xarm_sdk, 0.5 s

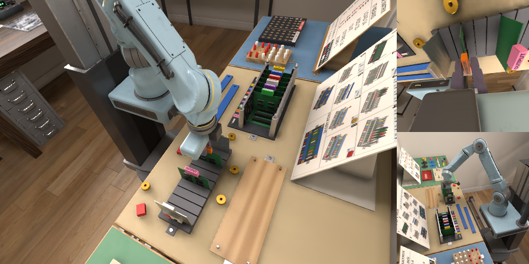R 438 -248 92, 1 4 -100, -1 -100 -4, 14. Base. Camera 629 -546 567, -37 53 -76, 88 46 -11
arm.set_servo_cartesian([438.3, -247.6, 92.1, -177.6, -0.3, -0.7])
arm.set_gripper_position(162)
base.move(0.0, 0.0, 0.0)

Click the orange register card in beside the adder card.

arm.set_servo_cartesian([438.2, -247.6, 92.2, -177.7, -0.3, -0.7])
arm.set_gripper_position(0)
